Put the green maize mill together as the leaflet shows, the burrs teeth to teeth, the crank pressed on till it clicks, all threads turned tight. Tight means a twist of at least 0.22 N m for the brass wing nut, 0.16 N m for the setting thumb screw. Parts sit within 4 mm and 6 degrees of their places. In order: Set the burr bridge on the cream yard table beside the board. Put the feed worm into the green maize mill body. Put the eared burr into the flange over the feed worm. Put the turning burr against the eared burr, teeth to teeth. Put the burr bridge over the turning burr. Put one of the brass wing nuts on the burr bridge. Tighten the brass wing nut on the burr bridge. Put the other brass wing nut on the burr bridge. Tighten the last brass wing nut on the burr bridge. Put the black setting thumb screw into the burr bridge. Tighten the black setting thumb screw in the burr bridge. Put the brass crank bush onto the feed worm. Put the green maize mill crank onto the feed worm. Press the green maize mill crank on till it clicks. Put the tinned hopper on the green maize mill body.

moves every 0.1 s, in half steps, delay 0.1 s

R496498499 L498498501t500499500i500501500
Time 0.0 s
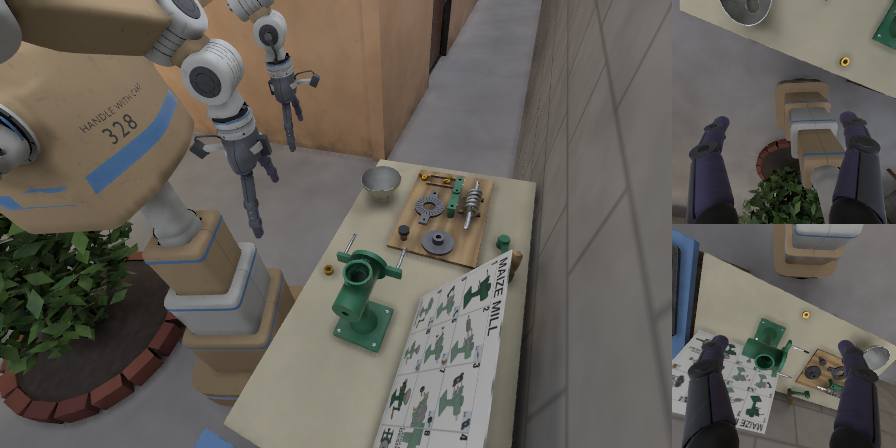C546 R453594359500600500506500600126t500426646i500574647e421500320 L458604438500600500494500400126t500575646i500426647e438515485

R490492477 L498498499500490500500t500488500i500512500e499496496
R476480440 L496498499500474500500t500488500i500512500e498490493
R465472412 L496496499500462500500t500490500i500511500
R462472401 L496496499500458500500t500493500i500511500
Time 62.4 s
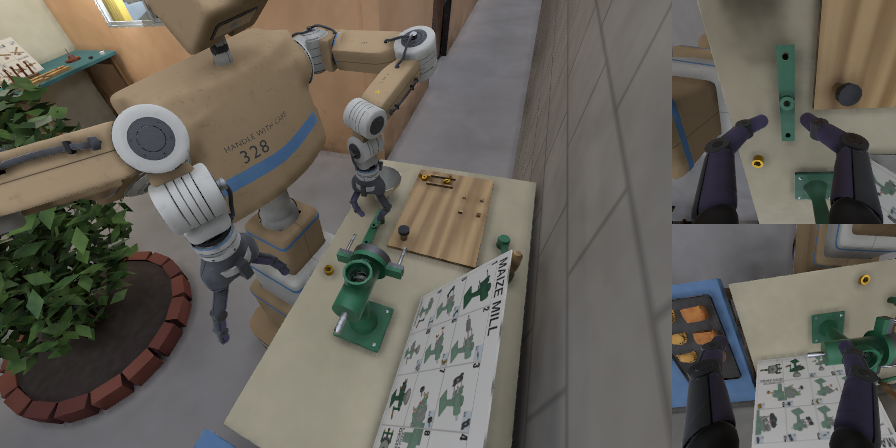C546 R448614319500600500558500581126t500426646i500574647e397537307 L502664412500600500590500457037t500527646i500473646e536571445

L499502502
hold
hold
hold
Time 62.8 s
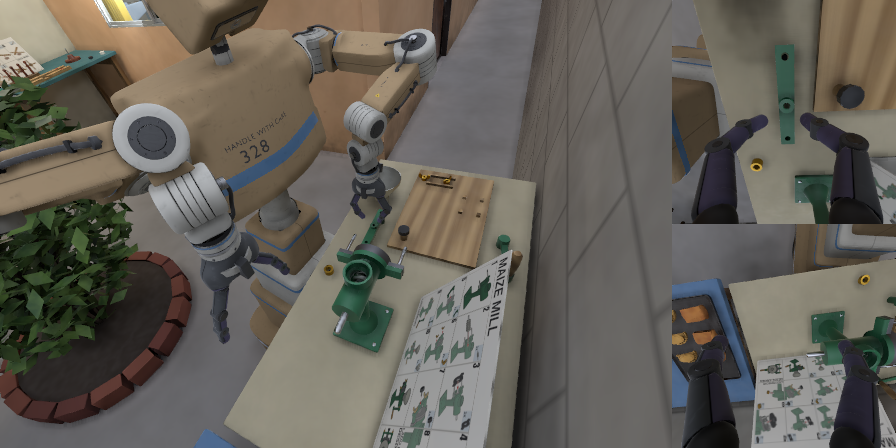C546 R448614319500600500558500581126t500426646i500574647e397537307 L502666412500600500590500457037t500527646i500473646e535572445

L505530505
L509558506
L507562506
L503540503
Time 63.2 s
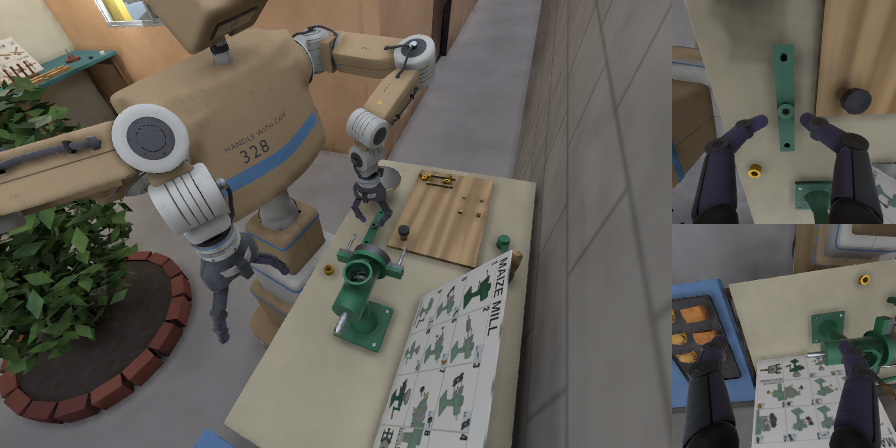C546 R448614319500600500558500581126t500426646i500574647e397537307 L502670412500600500590500457037t500527646i500473646e535576445

L499518502
hold
hold
hold
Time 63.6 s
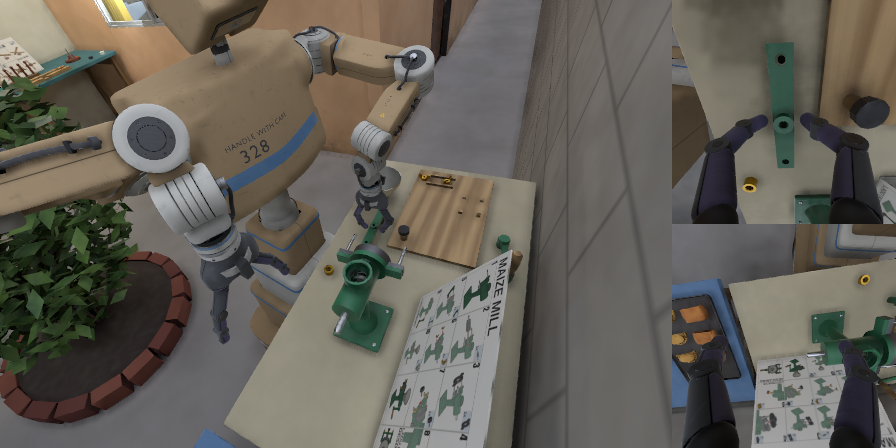C546 R448614319500600500558500581126t500426646i500574647e397537307 L503677412500600500590500457037t500527646i500473646e535580445

Lt500495500i500504500
hold
Lt500495500i500504500
Lt500495500i500504500
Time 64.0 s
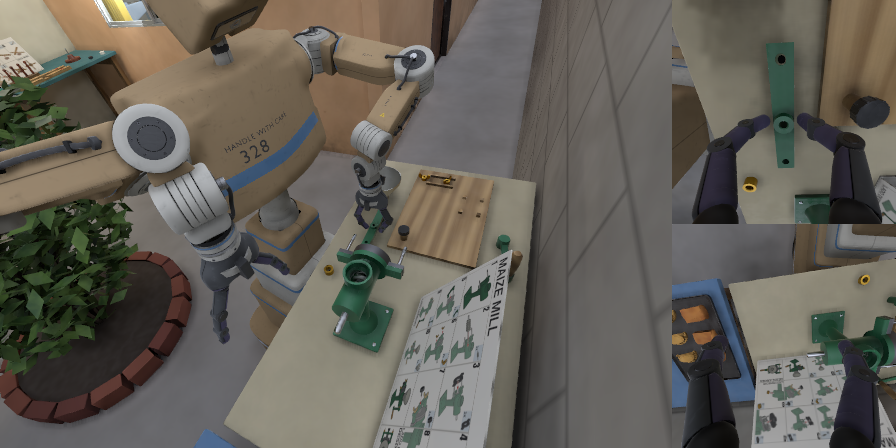C546 R448614319500600500558500581126t500426646i500574647e397537307 L503677412500600500590500457030t500523646i500476646e535580445

Lt500495500i500504500
Lt500495500i500504500
Lt500501500i500504500
Lt500501500i500501501
Lt500490496i500513495
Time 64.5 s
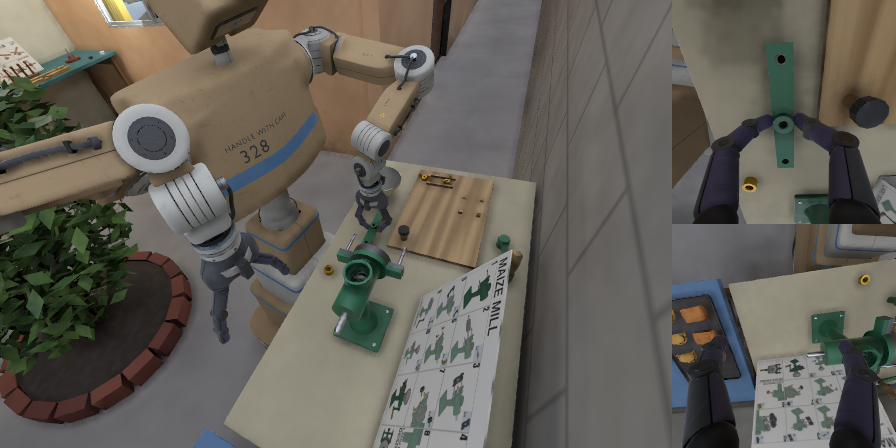C546 R448614319500600500558500581126t500426646i500574647e397537307 L503677412500600500590500457022t500520646i500481647e535580445

Lt500479492i500526488
Lt500473487i500535480
Li500534481
Li500535481
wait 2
L499474502499498504500
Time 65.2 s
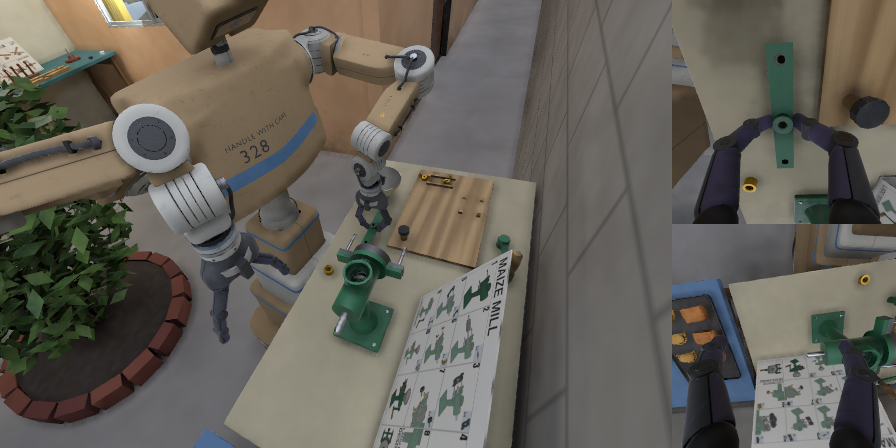C546 R448614319500600500558500581126t500426646i500574647e397537307 L503677412500600500590500457017t500516645i500482646e535580445

L501454502496494509500
L506450502493486519500
L506460502491480527500
L508468500490476530500
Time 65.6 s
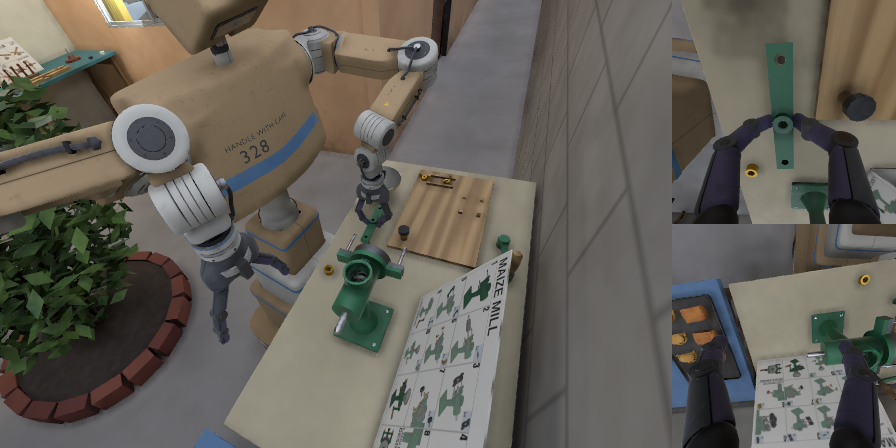C546 R448614319500600500558500581126t500426646i500574647e397537307 L503671412493600497592505461017t500516645i500482646e538577450

L511470499488476532500
L511472497488476532500
L512474495490476532500
L512476495490476532500
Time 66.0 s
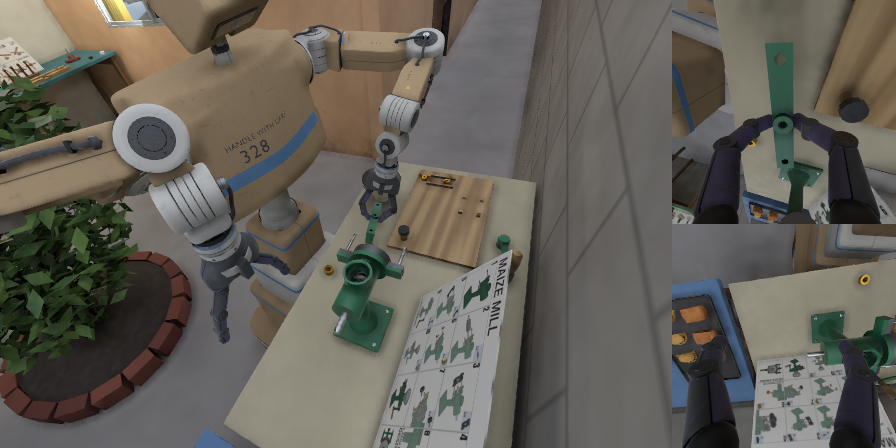C546 R449614319500600500558500581126t500426646i500574647e397538307 L505665411473595486594523476017t500516645i500482646e544578466

L514476493488476532500
L512478493488476532500
L513476491488476532500
L513478491490476532500e500518541
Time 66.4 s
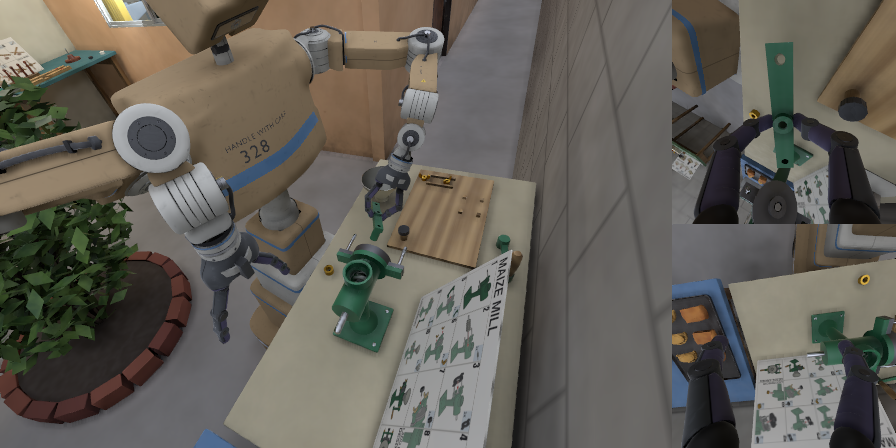C546 R449614319500600500558500581126t500426646i500574647e397537307 L507661409456586473590543489017t500516645i500482646e546581478

L513478489488476532500e498518539
L513480489488476532500e497520536
L513482491488476532500
L511482488488476532500
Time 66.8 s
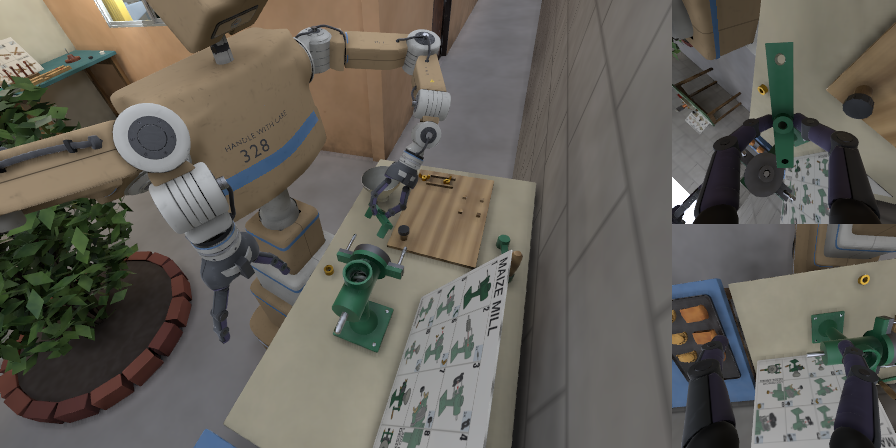C546 R449614319500600500558500581126t500426646i500574647e397537307 L509657406444571458579562499017t500516645i500482646e546585487

L510482486488476532500
L510482486488476532500
L510482486488478532500
L508484484490476532500
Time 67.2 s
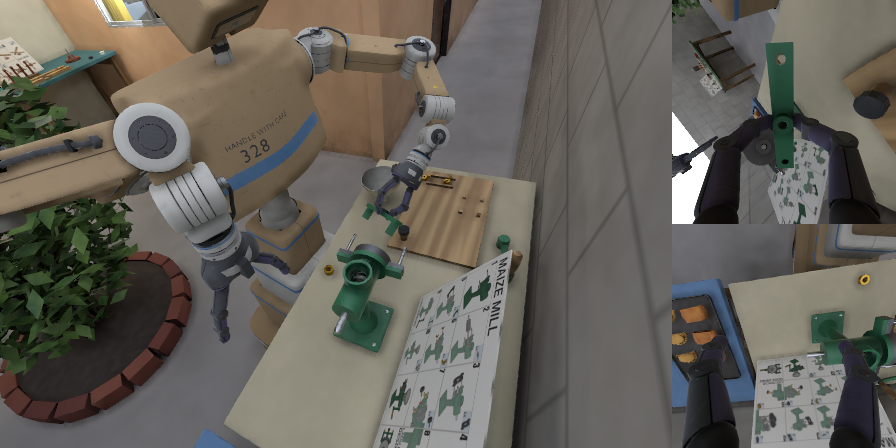C546 R449614319500600500558500581126t500426646i500574647e397537307 L511654403438556445565576505017t500516645i500483646e544591494

L506484483490476532500
L506486483488476532500
L505486483488476532500
L503488480488474532500
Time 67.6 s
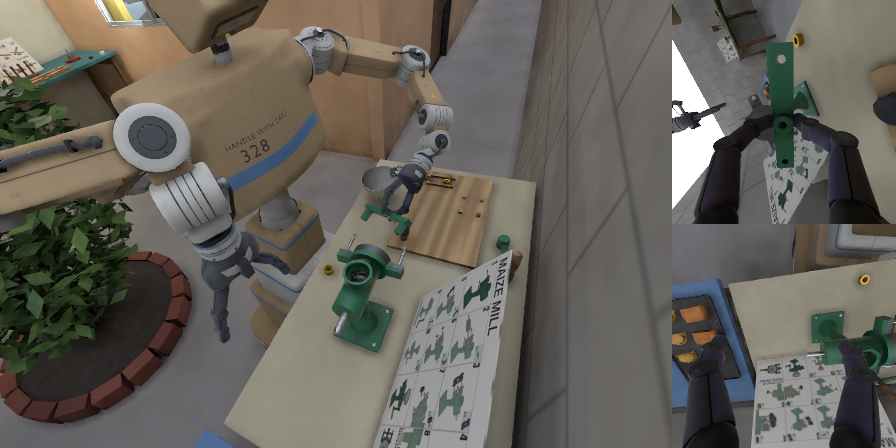C546 R449614319500600500558500581126t500426646i500574647e397537307 L514650399438535430542590508017t500516645i500483646e541598498

L499488479488476532500
L497490479488476532500
L493492478488476532500
L491494477488476532500
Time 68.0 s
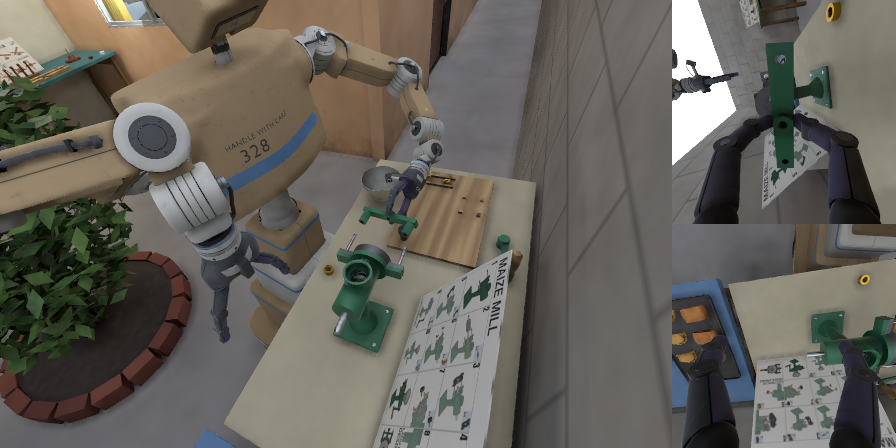C546 R449614319500600500558500581126t500426646i500574647e397537307 L514648394445516418520598505017t500516645i500483646e536607501

L489496479488478530500
L487496478493484519500
L487496480
L489496485
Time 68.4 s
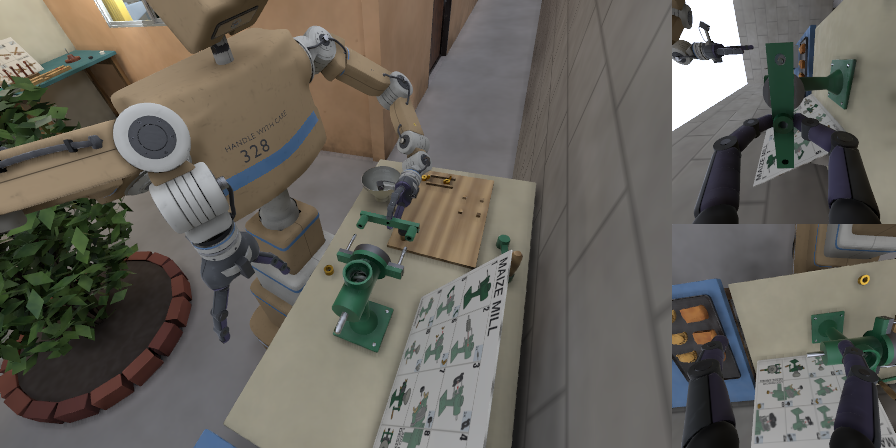C546 R449614319500600500558500581126t500426646i500574647e397537307 L513647389457500410500600500017t500516645i500483646e530616502

L492496490
L495496495
hold
L498496499
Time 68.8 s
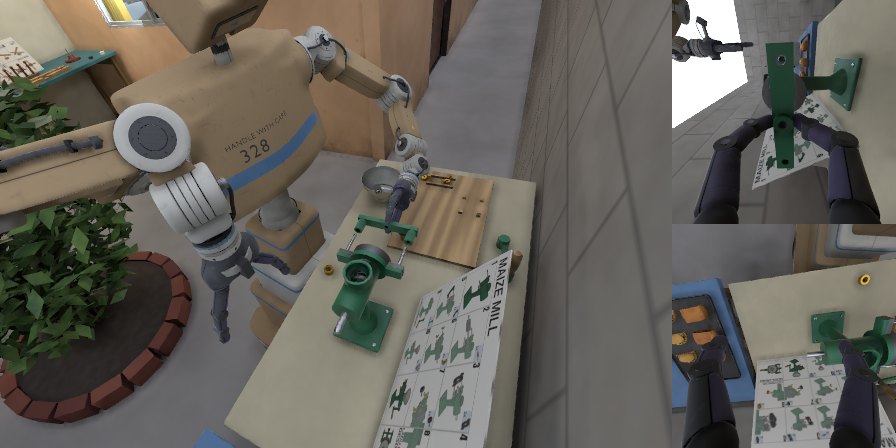C546 R449614319500600500558500581126t500426646i500574647e397537307 L512647386457500410500600500017t500516645i500483646e529618500

hold
L498496501
hold
L498496501
L495496495498500501500
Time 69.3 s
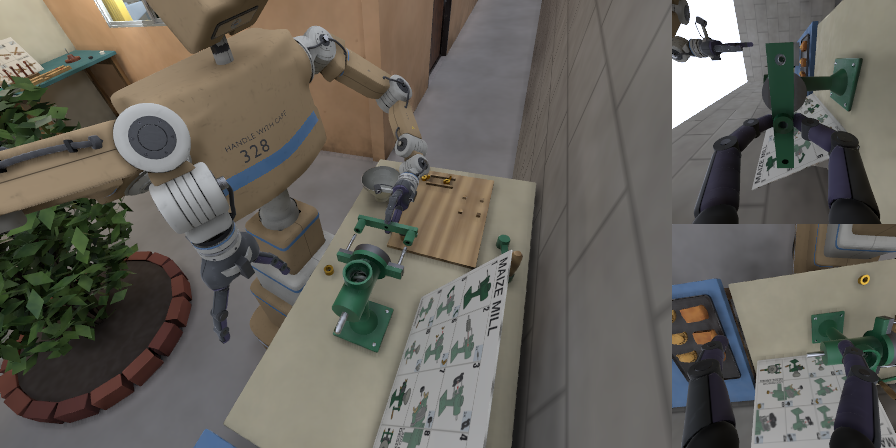C546 R449614319500600500558500581126t500426646i500574647e397537307 L512647386457500410500600500017t500516645i500483646e529618500

L490496489
L491496487
L492496490
L494496492
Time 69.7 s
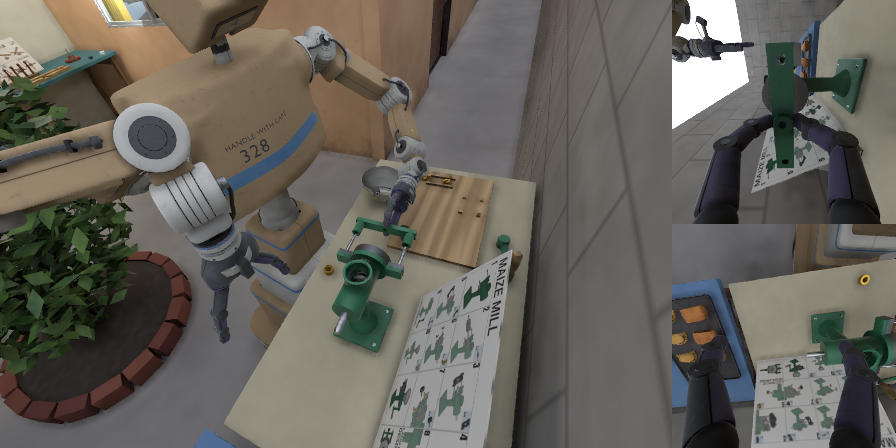C546 R449614319500600500558500581126t500426646i500574647e397537307 L510647384457499410500600499017t500516645i500483646e529619498

L494496492
L494496490
L494496490
L493496494
